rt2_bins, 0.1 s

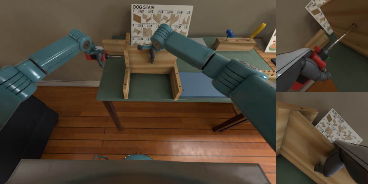R 659 -71 935, 2 1 -100, 100 -3 2, 11, tips 15 23 124, 21 49 125, 4 50 125. L 658 227 897, -7 -1 -100, -100 5 7, 0, tips 20 -24 126, 20 -37 102, 5 -34 91. Base. Camera 134 2 1366, 56 1 -83, 2 -100 0

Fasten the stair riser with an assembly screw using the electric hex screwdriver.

0 128 128 128 128 128 128 255 128 128 128 128 128 128 128 128 128 128 127 128 128 128 128 255 128 128 128 128 128 128 128 128 128 128 128 128
